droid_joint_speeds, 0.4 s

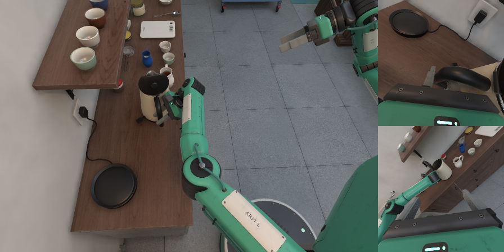R joints 62 59 -20 125 -95 86 48, 536 -266 446, 62 49 -61, 28 -87 -40, 110. L joints 82 -3 -98 45 -135 95 122, 800 76 118, 38 63 -67, 91 -40 14, 28. Torso joints 657. Camera 390 357 885, 32 -39 -86, -74 -67 2

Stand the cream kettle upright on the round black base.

[0.00, 0.01, 0.01, 0.01, 0.00, 0.00, 0.00, 0.00, 0.11, 0.05, 0.05, 0.12, 0.05, 0.11, -0.03, 0.83, 0.001]
